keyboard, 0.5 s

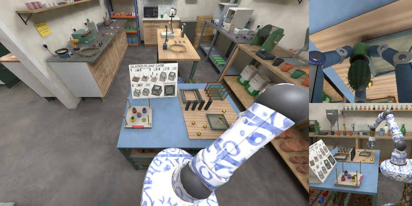R 551 615 336, 5 100 4, -66 1 75, 29, tips 0 -22 146, 19 11 146, -19 11 146. Base. Head 0 49. Camera 1605, 0 75 66, 100 0 0

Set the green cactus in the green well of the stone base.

> a112 r25 w15 k1 q14 j1 x15
